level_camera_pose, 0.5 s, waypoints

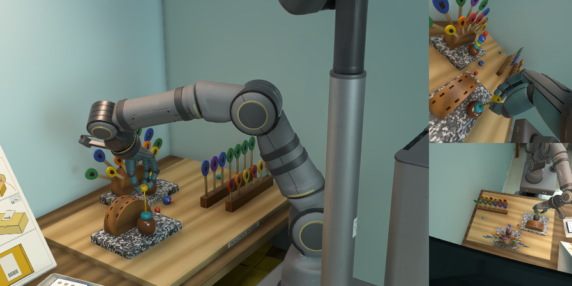R -178 557 1226, 0 100 0, 59 0 81, 14, tips 13 26 104, 18 53 105, 3 54 105. Base. Camera 717, -1 35 94, 100 2 0
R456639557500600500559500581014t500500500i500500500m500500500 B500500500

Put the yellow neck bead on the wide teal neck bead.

R456641557500600500559500580000t501508498i500495498m500497499
